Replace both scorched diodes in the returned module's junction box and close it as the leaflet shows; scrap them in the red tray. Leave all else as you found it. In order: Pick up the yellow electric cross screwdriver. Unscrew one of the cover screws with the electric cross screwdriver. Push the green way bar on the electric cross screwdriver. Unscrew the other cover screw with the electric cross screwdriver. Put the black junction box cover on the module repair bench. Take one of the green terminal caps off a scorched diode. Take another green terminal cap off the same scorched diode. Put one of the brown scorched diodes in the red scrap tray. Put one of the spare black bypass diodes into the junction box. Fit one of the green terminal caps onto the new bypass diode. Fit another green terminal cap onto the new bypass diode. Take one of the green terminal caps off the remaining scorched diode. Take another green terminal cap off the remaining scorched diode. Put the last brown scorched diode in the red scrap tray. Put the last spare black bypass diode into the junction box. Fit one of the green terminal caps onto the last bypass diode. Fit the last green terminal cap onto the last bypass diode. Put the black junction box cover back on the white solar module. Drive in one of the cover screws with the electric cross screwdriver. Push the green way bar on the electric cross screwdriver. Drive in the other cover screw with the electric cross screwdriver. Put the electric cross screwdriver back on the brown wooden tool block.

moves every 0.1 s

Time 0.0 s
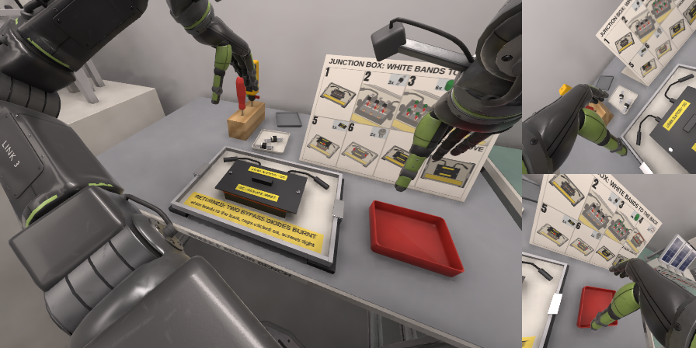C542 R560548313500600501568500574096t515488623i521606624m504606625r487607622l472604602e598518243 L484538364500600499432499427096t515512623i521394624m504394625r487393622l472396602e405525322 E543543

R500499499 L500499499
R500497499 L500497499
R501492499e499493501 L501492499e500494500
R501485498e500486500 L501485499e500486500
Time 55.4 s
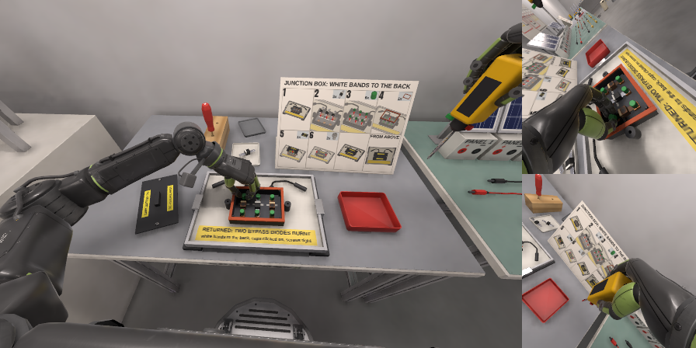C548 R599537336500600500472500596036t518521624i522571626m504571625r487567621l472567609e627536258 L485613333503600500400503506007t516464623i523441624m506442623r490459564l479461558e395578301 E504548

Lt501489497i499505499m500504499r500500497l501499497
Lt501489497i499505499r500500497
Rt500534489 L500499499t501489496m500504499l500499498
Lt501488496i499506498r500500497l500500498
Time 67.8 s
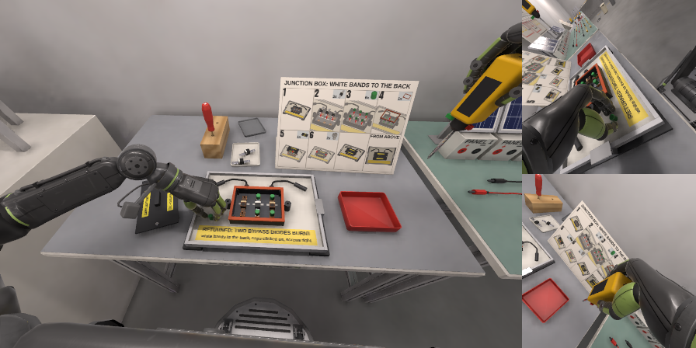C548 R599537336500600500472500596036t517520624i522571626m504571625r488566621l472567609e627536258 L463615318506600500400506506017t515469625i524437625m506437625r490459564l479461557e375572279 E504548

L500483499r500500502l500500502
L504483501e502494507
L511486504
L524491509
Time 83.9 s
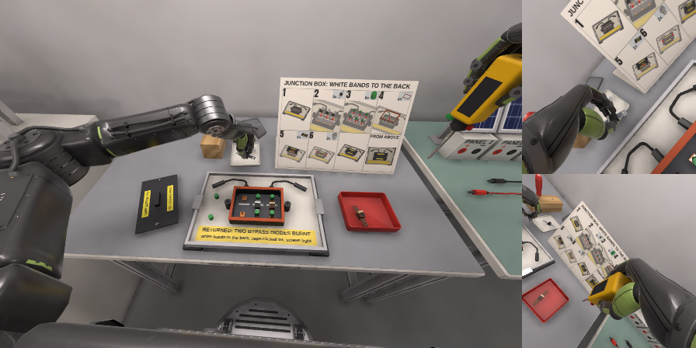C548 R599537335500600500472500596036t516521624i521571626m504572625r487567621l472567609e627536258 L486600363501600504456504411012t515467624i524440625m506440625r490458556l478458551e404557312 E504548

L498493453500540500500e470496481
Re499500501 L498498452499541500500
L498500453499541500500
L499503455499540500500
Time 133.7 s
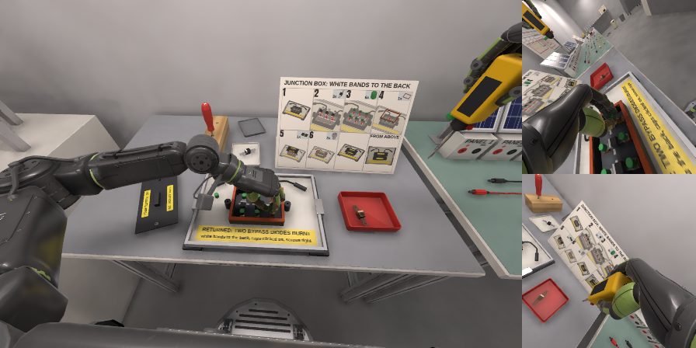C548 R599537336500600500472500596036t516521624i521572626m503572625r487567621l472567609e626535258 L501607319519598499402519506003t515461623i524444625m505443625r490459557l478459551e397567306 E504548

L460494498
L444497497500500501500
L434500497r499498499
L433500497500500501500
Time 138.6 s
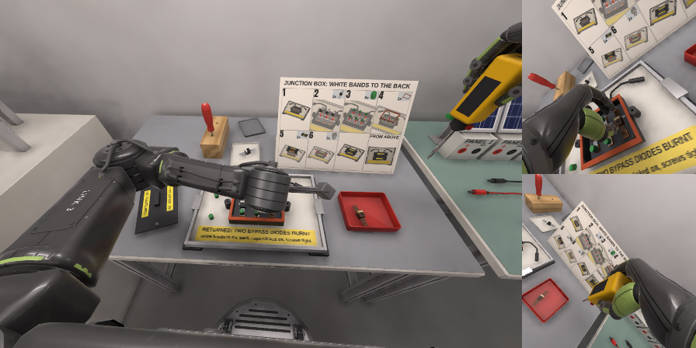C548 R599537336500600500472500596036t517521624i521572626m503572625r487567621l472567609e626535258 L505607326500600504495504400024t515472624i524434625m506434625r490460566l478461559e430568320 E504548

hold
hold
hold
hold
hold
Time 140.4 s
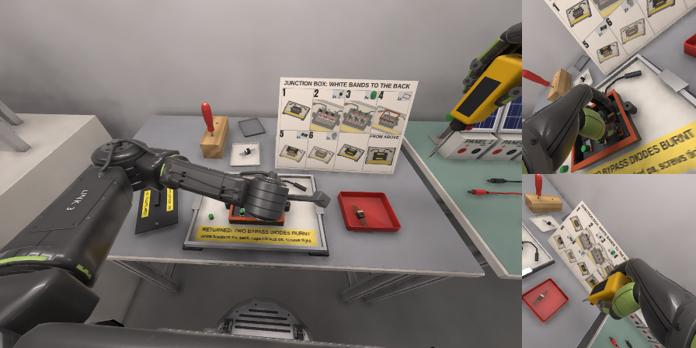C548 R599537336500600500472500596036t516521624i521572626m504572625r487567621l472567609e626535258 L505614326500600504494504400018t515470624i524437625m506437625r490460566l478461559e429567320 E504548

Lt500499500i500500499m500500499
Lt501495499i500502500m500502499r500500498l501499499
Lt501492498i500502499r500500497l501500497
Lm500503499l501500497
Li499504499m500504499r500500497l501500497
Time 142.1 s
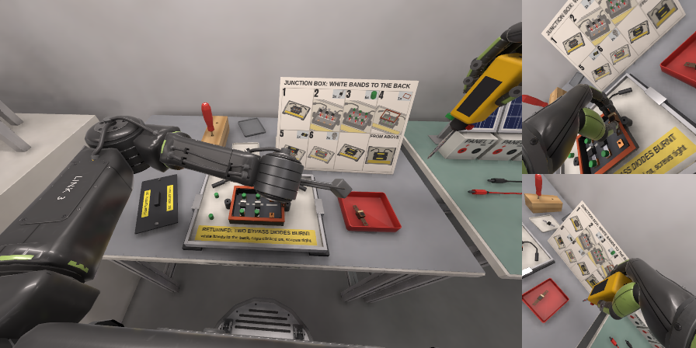C548 R599537336500600500472500596036t516521624i521572626m504572625r487567621l472567609e626535258 L517601326500600503473503404016t515469624i524438625m507438625r490458557l478459552e434556321 E504548

L560489502500531500500e532494502
L565493502500532500500e535497501
L566496502500532499500e537500499
L566498502500531499500
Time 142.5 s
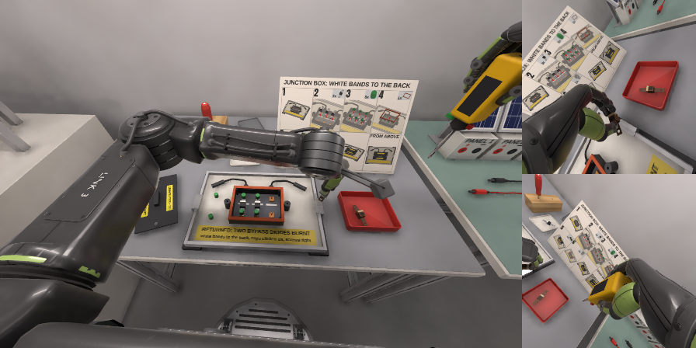C548 R599537336500600500472500596036t516521624i521572626m504572625r487567621l472567609e626535258 L545599327501600502432502426016t515469624i524438625m507438625r490458557l478459551e449554322 E504548

Rt502534489 L565503503501531499500
L563509502501531498500
L558516502500530498500
L550521502500527499500
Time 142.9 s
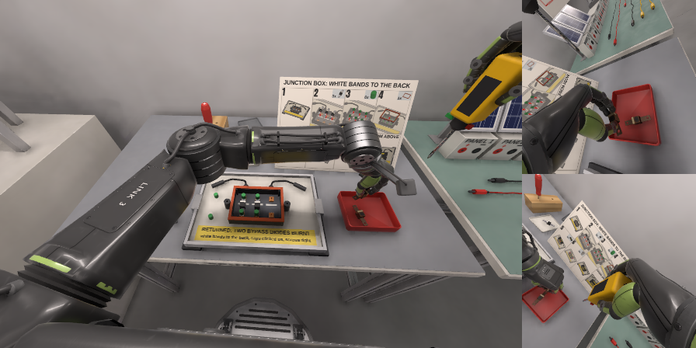C548 R599537336500600500472500596036t516521624i521572626m504572625r487567621l472567609e626535258 L571604329502600501407502463016t515469624i524438625m507438625r490458556l478459551e468558317 E504548

L535518501501520499500
L520511500501513498500
L508505499
L501501499500502499500
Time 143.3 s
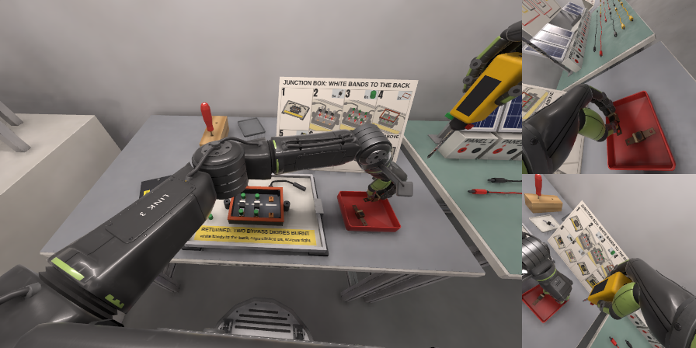C548 R598537336500600500472500596036t516521624i521572626m504572625r487567621l472567609e625535258 L579609329503600501402503479016t515469624i524438625m507438625r490458556l478459551e478563312 E504548

hold
hold
hold
hold
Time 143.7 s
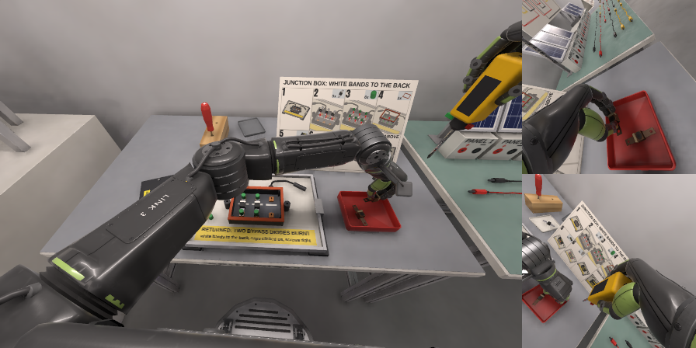C548 R599537336500600500472500596036t516521624i521572626m504572625r487567621l472567609e626535258 L580609329503600500402503479016t515469624i524438625m507438625r490458556l478459551e479563312 E504548

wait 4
L498498499
hold
hold
hold
L500506499
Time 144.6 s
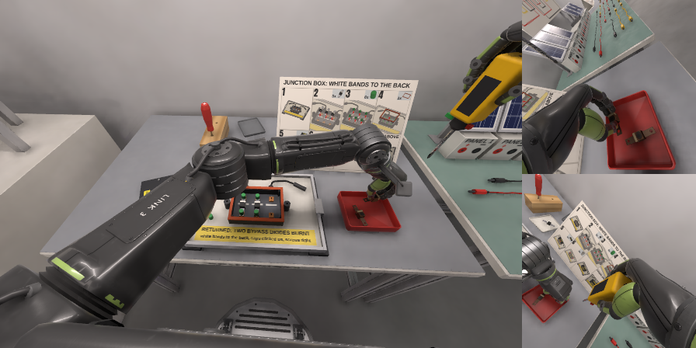C548 R599537336500600500472500596036t516521624i521572626m504572625r487567621l472567609e626535258 L579609329503600500402503479016t515469624i524438625m507438625r490458556l478459551e479563312 E504548

L501514499
L500518499
L499517499e503506497
L498514499
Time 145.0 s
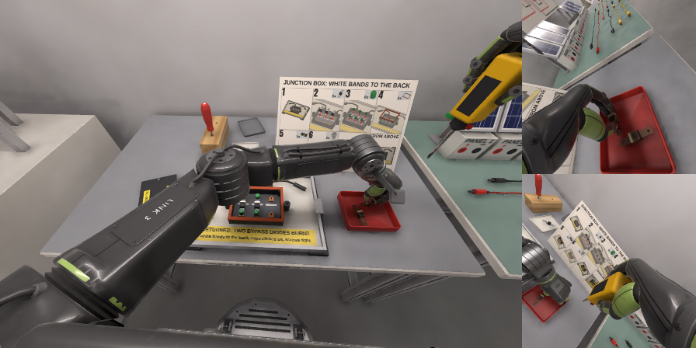C548 R599537336500600500472500596036t516521624i521572626m504572625r487567621l472567609e626535258 L580616329503600500402503479016t515469624i524438625m507438625r490458556l478459551e479566311 E504548

L498508499
L498504499
hold
hold
Lt500497499i500502499m500502499
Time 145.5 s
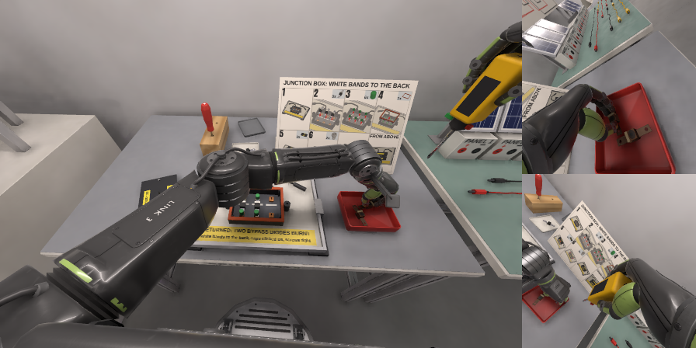C548 R599537336500600500472500596036t516521624i521572626m504572625r487567621l472567609e626535258 L580619329503600501402503479016t515469624i524438625m507438625r490458556l478459551e479567311 E504548

Lt500501500i500501500m500501500
Lt500502500i500498500m500498500
Lt500503500i500496500m500496500
Li500497500m500497500
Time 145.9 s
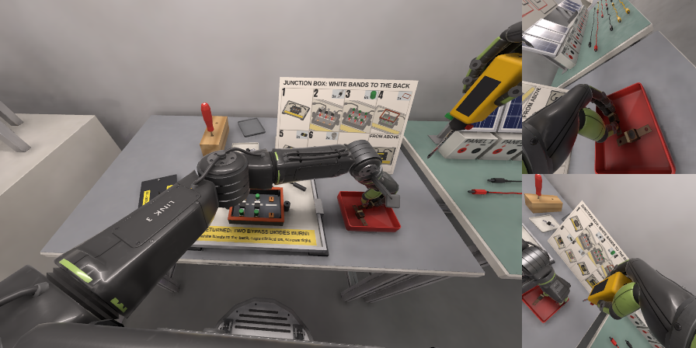C548 R599537336500600500472500596036t516521624i521572626m504572625r487567621l472567609e626535258 L580619329503600500402503479020t515471624i524436625m507436625r490458556l478459551e479567311 E504548

hold
hold
hold
L499495499
L499490499t500501500
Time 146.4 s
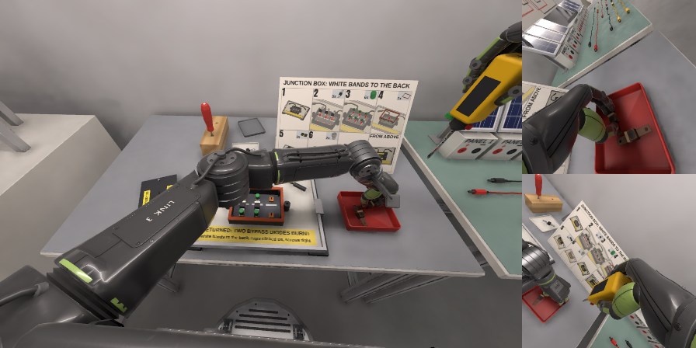C548 R599537336500600500472500596036t516521624i521572626m504572625r487567621l472567609e626535258 L580618329503600500402503479023t515472624i524435625m507435625r490458556l478459551e479567311 E504548

L498483499i500499500m500498500r500501501l500501501
L497477499r500501504l500501504
L488477500500499500500t500500501l500501503
L472483501500498500500i500499500r500501507l501502504
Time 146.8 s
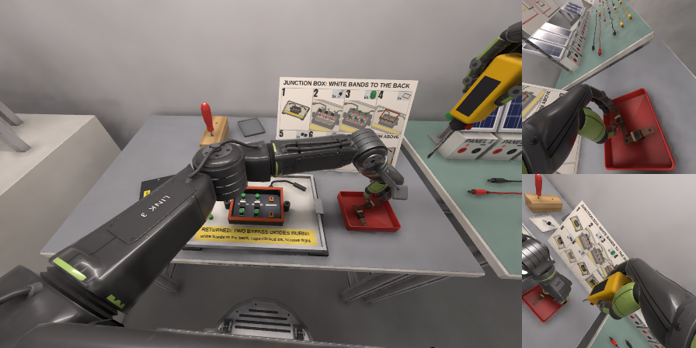C548 R599537336500600500472500596036t516521624i521572626m504572625r487567621l472567609e625535258 L578611329503600500402503479025t515473624i524434625m507433625r490459560l478460554e477563313 E504548

L455487503500497500500t500500501l501501504
L442489504500496500500r500501504l501501504e444495518
L437489507500496500500r500500502e441492515
L437491511500496500500
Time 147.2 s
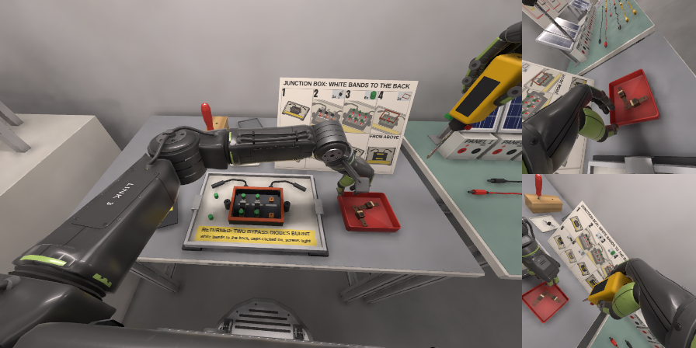C548 R599537336500600500472500596036t516521624i521572626m504572625r487567621l472567609e626535258 L556606332504600501404504473025t515473625i524433625m507433625r490460565l479461559e454561321 E504548

L439495517500496500500
L442496526499497500500
L443499532499497501500
L444500534500496501500e459498494
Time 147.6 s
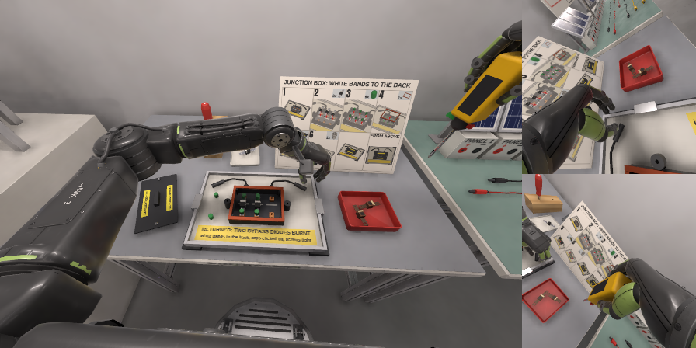C548 R599537335500600500472500596036t516521624i521572626m504572625r487567621l472567609e626535258 L531604342504600501405504468025t515473625i524433625m507433625r490460566l479461559e431561321 E504548

L444499534500496501500
L444499534500496500500
L445501535500496500500
L447501537500496500500
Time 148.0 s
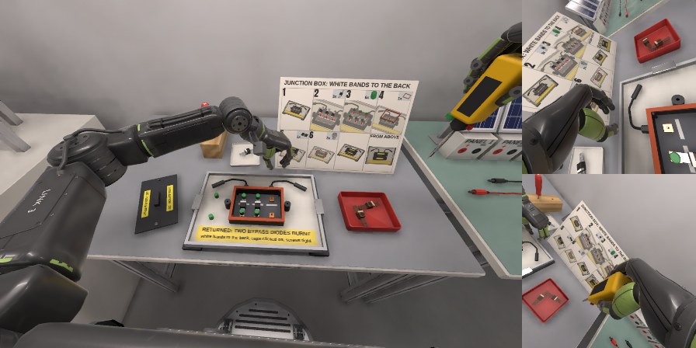C548 R599537335500600500472500596036t516521624i521572626m504572625r487567621l472567609e626535258 L508605358504600502407504462025t515473625i524433625m507433625r490460566l479461559e415562316 E504548

L453504542500496501500
L461509548500496501500
L468511550500496500500e511503504
L471511547500497500500
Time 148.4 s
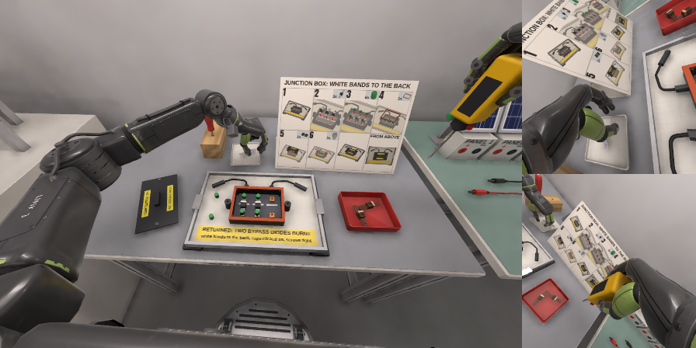C548 R599537335500600500472500596036t516521624i521572626m504572625r487567621l472567609e626535258 L491608378503600501410503457025t515473625i524433625m507433625r490460566l479461559e414564315 E504548

L476508537500497500500
L484505524
L491502512
L496500503
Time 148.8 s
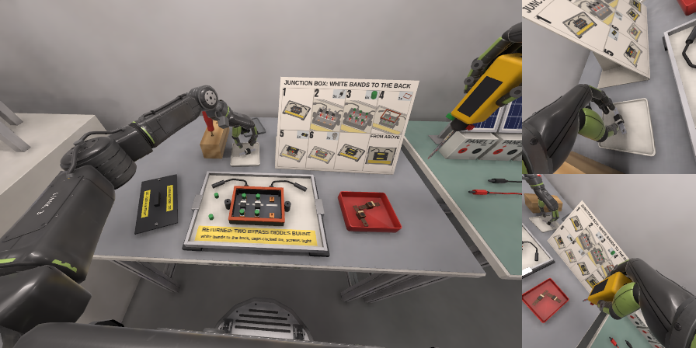C548 R599537335500600500472500596036t516521624i521572626m504572625r487567621l472567609e626535257 L484611390503600501411503455025t515473625i524433625m507433625r490460566l479461559e420565317 E504548

hold
L499499499501499500500
hold
hold
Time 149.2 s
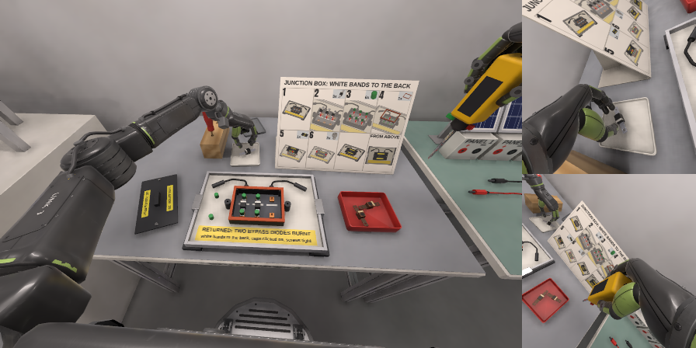C548 R599537335500600500472500596036t516521624i521572626m504572625r487567621l472567609e626535258 L484611390503600502411504454025t515473625i524433625m507433625r490460566l479461559e419565317 E504548

hold
hold
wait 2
L501505500
L503511501
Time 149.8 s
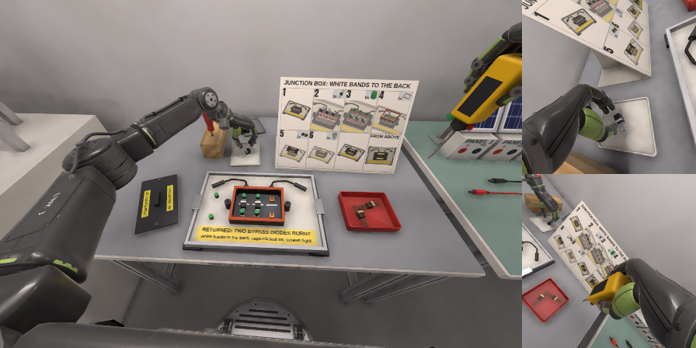C548 R599537335500600500472500596036t516521624i521572626m504572625r487567621l472567609e626535258 L484613391503600502411504454025t515473625i524433625m507433625r490460566l479461559e420565317 E504548

L503513501
L501511500
L499509499
L498506499
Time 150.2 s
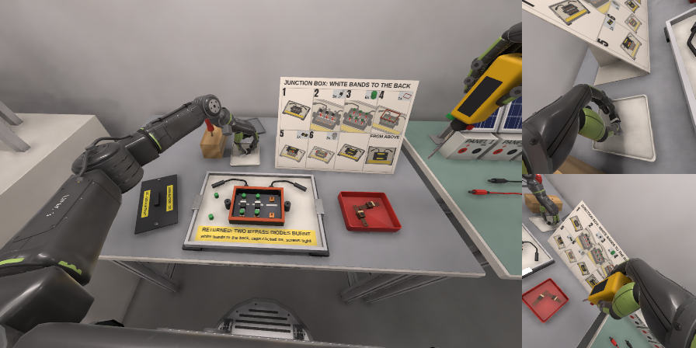C548 R599537335500600500472500596036t516521624i521572626m504572625r487567621l472567609e626535258 L485618391503600502411504454025t515473625i524433625m507433625r490460566l479461559e422568317 E504548

L499502499
hold
Rt502534488m500489497
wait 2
Lt501500499
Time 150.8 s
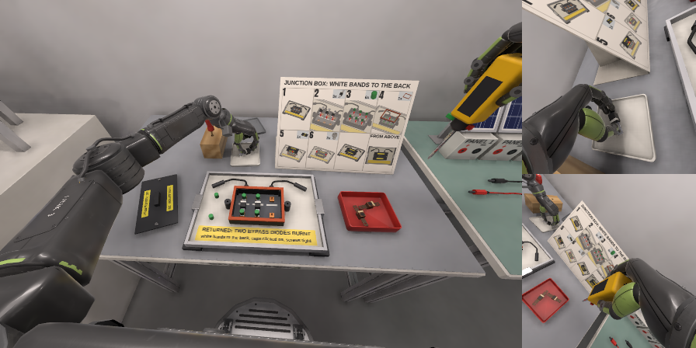C548 R599537335500600500472500596036t517521624i521572626m504572625r487567621l472567609e626535258 L485618391503600502411504454025t514473625i524433625m507433625r490460566l479461559e422569317 E504548

Lt501494500i500504501m500505500
hold
Lt500496500i500505500m500505500
Lm500501499
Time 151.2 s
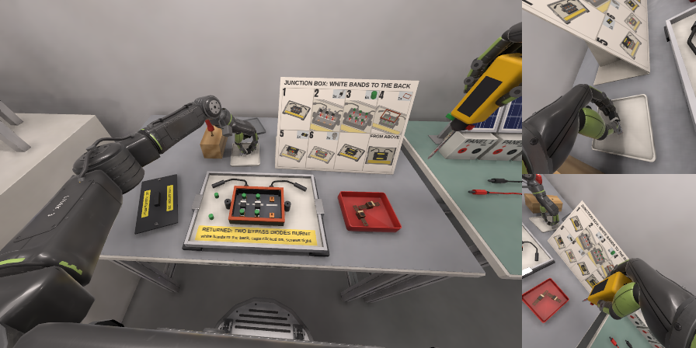C548 R599537335500600500472500596036t517521624i521572626m504572625r487567621l472567609e626535258 L485618391503600502411504454018t515470625i524437626m507437626r490460566l479461559e422569317 E504548

Lt500494498i499504499m500503499r500500499l500499499
Lt501492498i499504499r500500497l500500497
Lm499503499l501500497
Lt501492498i499504499m499504499r500500497l501499497
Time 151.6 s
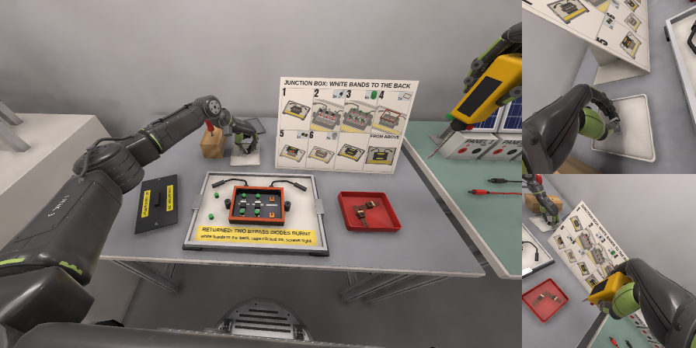C548 R599537335500600500472500596036t517521624i521572626m504572625r487567621l472567609e626535258 L485618391503600502411504454016t515469624i524437626m506437625r490460563l479461556e422569317 E504548

Lr500500497l501499498
Ll500500498
Lr500500497l500500498
L499497498
L499493498
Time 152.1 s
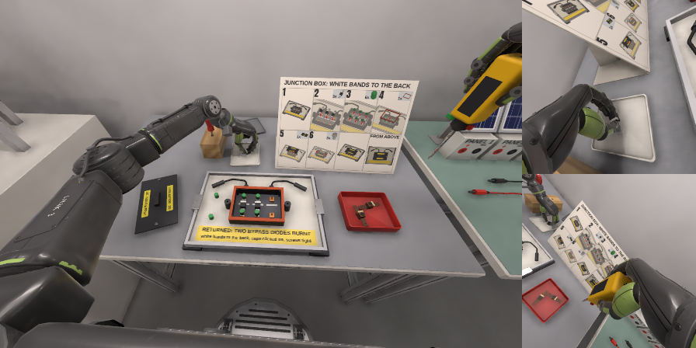C548 R599537335500600500472500596036t517521624i521572626m504572625r487567621l472567609e626535258 L485618391503600502411504454016t515469624i524437626m506438625r491460559l479460553e422569317 E504548

L499486499i500505499r499499498l500499499
L499479498500501500500t500495499i500503499m500503499
L501475491500508500500r499498499
L505475481500518500500r500499500l500500501
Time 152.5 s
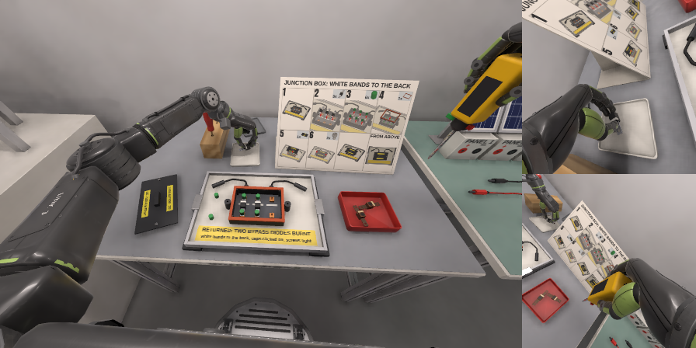C548 R599537335500600500472500596036t517521624i521572626m504572625r487567621l472567609e626535258 L485611390503600501409503458016t515469624i524438626m506438625r490459558l479459552e421565317 E504548

L508474471500528500500r500499501e503490502
L511473464500535500500e507487504
L513476459500539500500t501493498i499503499
L514483455499540501500t501491498i499504499m500504499r500500499l500500499
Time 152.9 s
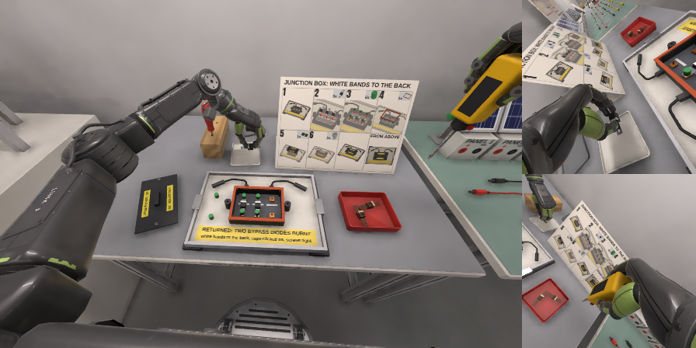C548 R599537335500600500472500596036t517521624i521572626m504572625r487567621l472567609e626535258 L490600376503600501400503505016t515469624i524438625m506438625r490458559l478459553e422561319 E504548

L514490452499541501500l500499499
L515496451500541500500m500504498r500499498
L515499450500540500500
L515500450499540500500l501500499e518499503
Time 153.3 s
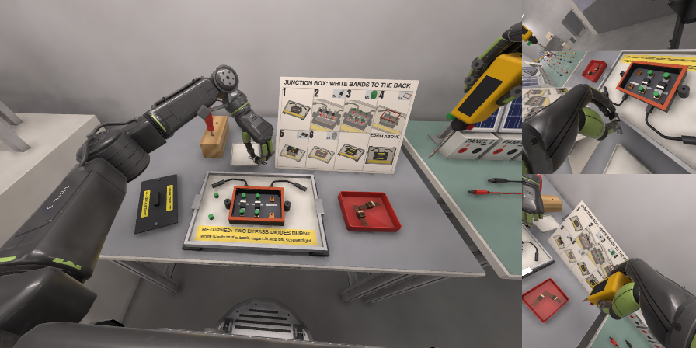C548 R599537335500600500472500596036t517521624i521572626m504572625r487567621l472567609e626535258 L496598355502600500420502560016t515469624i524438626m506438625r490457557l478459552e428562320 E504548

L514501451499541501500e522500503
L514504454500541501500e524498503
L514507456500540500500e524490504
L513509459499538500500e524487503
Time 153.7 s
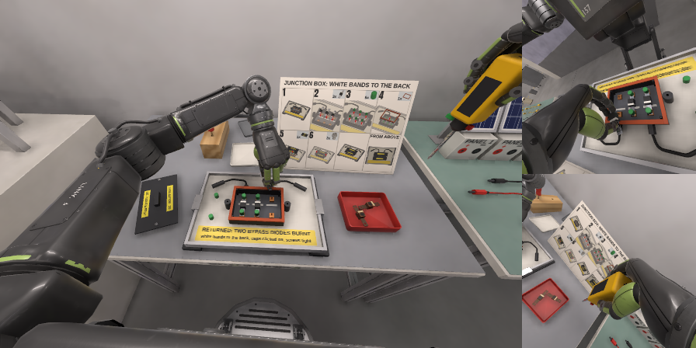C548 R599537335500600500472500596036t517521624i521572626m504572625r487567621l472567609e626535258 L502600336501600499468501595016t515468624i524438626m506438625r490457557l479459551e436560321 E504548

L509511467499532501500e523489502
L506513476500523500500e517495501
L503515486500513500500e511501500
L500516494500505500500t500494498i500503499m500503499
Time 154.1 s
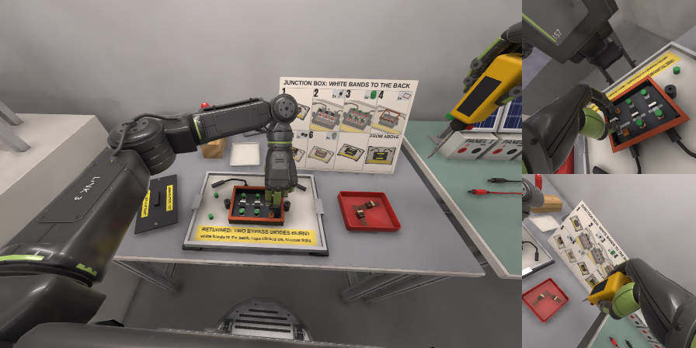C548 R599537335500600500472500596036t517521624i521572626m504572625r487567621l472567609e626535258 L505606326500600498504502600016t515468624i524438626m506438625r490457557l479459551e442557322 E504548

L499512498r500501501l500500501
L499505499
Lr500501502l500501502
L499499499
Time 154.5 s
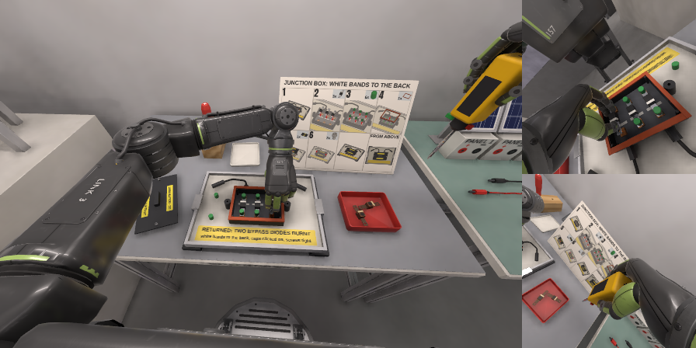C548 R599537335500600500472500596036t517521624i521572626m504572625r487567621l472567609e626535258 L505609325500600498505502600016t514469624i524438625m506438625r490458559l478459553e443559322 E504548

hold
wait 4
L499499499500499500500
L499500500499498499500
L499502500499498499500
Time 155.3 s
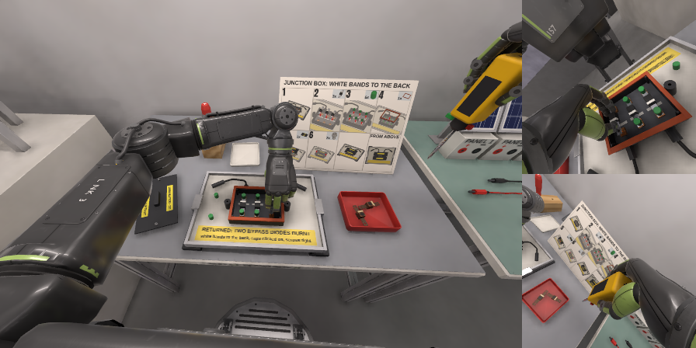C548 R599537335500600500472500596036t517521624i521572626m504572625r487567621l472567609e626535258 L505610326500600497503503600016t514469624i524438625m506438625r490458559l478460553e442560322 E504548

L499502499500499500500
L499502499
L499502499
hold
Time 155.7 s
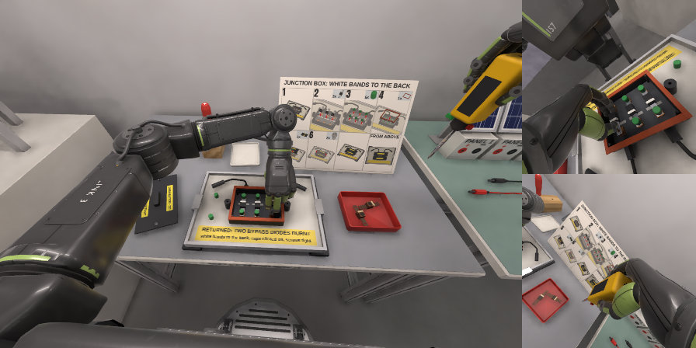C548 R599537335500600500472500596036t517521624i521572626m504572625r487567621l472567609e626535258 L505611326500600497502503600016t514469624i524438625m506438625r490458559l478460553e442560321 E504548

hold
hold
L498501499t502494499
L498503499
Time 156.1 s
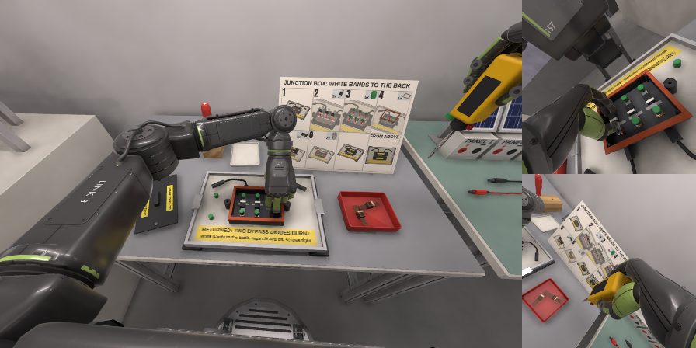C548 R599537335500600500472500596036t517521624i521572626m504572625r487567621l472567609e626535258 L505612326500600497502503600016t515469624i524438625m506438625r490458559l478460553e442561322 E504548

L498504499
L499504499
hold
hold
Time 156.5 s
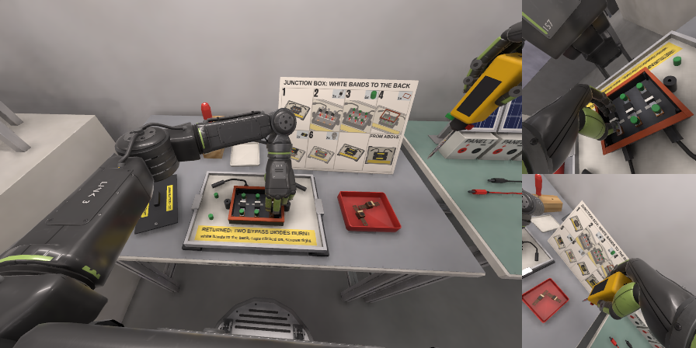C548 R599537335500600500472500596036t517521624i521572626m504572625r487567621l472567609e626535258 L505613326500600497502503600016t515469624i524438625m506438625r490458559l478460553e442562321 E504548

hold
Lt501497499i500502499m500502499
Lt500499500i500501500m500501500
Lt500502500i500498500m500498500
Lt500504500i500496500m500496500
Lt500504500
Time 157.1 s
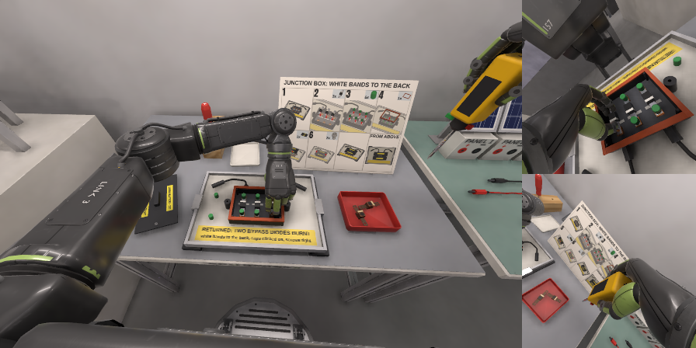C548 R599537335500600500472500596036t517521624i521572626m504572625r487567621l472567609e626535258 L505613326500600497502503600019t515470624i524435625m506436625r490458559l478460553e442562321 E504548

hold
Lt500504500
Lt500505501
Lt500506501
hold
L499498500t500507501
hold
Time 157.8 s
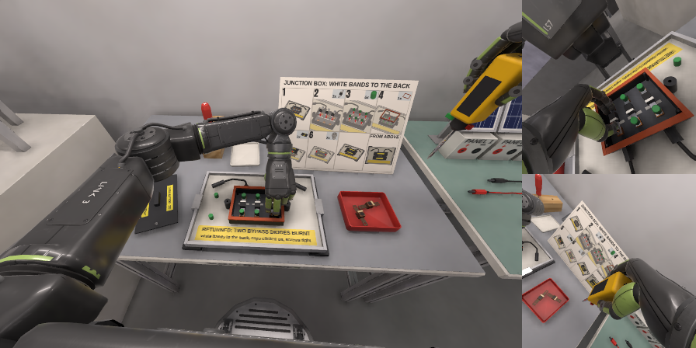C548 R599537336500600500472500596036t517521624i521572626m504572625r487567621l472567609e626535258 L505613326500600497502503600022t515471624i524433625m506434625r490458559l478460553e443562322 E504548

Lt500508501
Lt500508501
Lt500508501
Lt500509501
hold
L498498500
L498495500t499509502
L498489500500499500500t499509502
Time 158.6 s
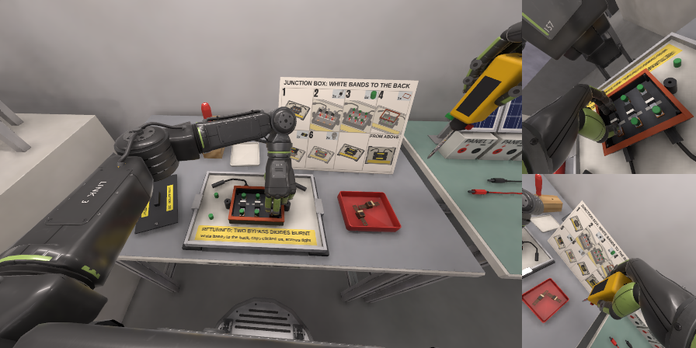C548 R599537336500600500472500596036t517521624i521572626m504572625r487567621l472567609e626535258 L505612326500600497502503600025t516474624i524433625m506434625r490458559l478460553e442561322 E504548

L497483499500498500500
L492481500500492499500t499503500r500500501l500500501
L483481503498482499500t500495499r500501503l501501502
L473483506497473499500t500493499r500501505l501501504e458495496
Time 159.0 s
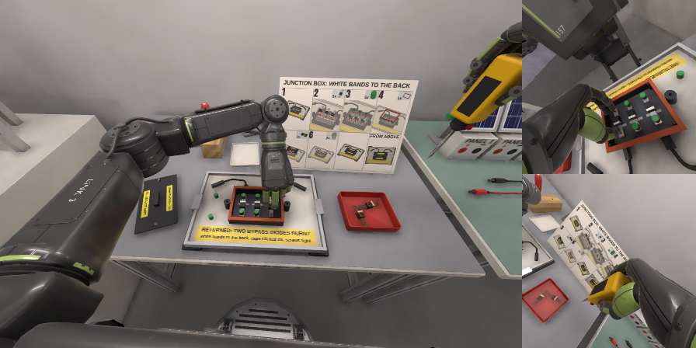C548 R599537335500600500472500596036t517521624i521572626m504572625r487567621l472567609e626535258 L502605326501600496489504599031t515479625i524433625m506434625r490459560l478460554e435559321 E504548

L466484507496466499500i499500500r500501505l501501504e446494491
L461488508496462498500r500501503l500500503
L458493509496461497500r500500502l500500502
L457498510497462497500
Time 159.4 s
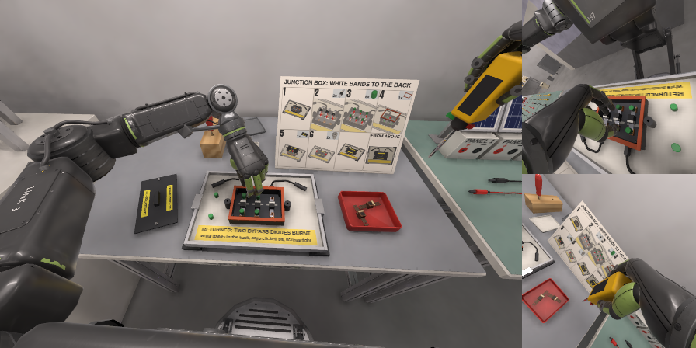C548 R599537335500600500472500596036t517521624i521572626m504572625r487567621l472567609e626535258 L487600330506600493439510579025t515474625i523433625m506434625r490460565l479461559e410558314 E504548

L457500509497462497500r500500501e442502465
L458503509497462496500e446501460
Rt500534488m500488496 L461508508498462496500e451503456
L467512506499466496500e461502460
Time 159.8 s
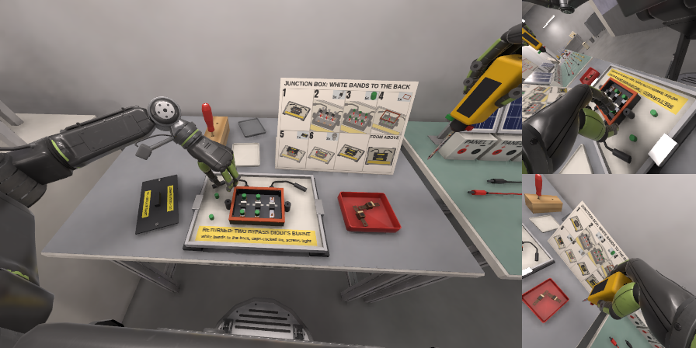C548 R599538335500600500472500596036t516521624i521572626m504572625r487567621l472567609e627536258 L470603335515599495407516533025t515474625i523433625m506434625r490460566l479461559e386560298 E504548

L474513504500474497500
L483513503500483498500
L492514501500492499500
L498512500
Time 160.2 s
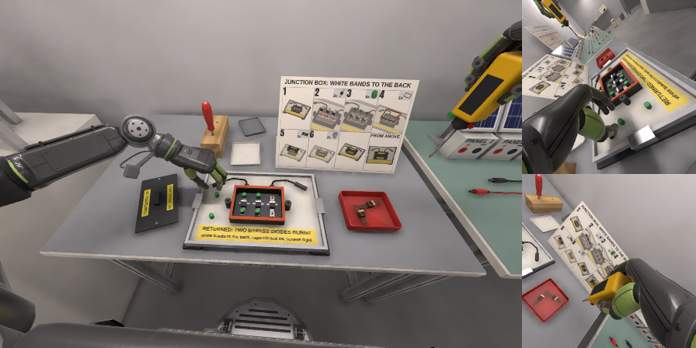C548 R599536336500600500472500596036t516521624i521572626m503572625r487567621l472567609e627535259 L463608336519598499402519505025t515474625i523433625m506434625r490460566l479461559e378560288 E504548

L500506499
hold
L499499498500500500500
hold
